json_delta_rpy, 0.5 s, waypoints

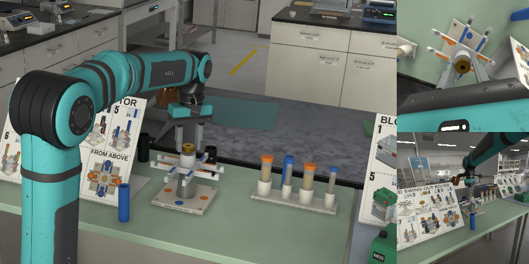R 586 -272 961, -1 0 -100, -35 94 0, 43. Camera -808 -219 1570, 92 -5 -38, -3 -100 6

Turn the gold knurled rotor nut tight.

{"arm": {"position": {"x": -0.3, "y": -0.6, "z": -0.4}, "rotation": {"roll": 0.0, "pitch": 0.1, "yaw": -21.2}, "grip": 0.24}}
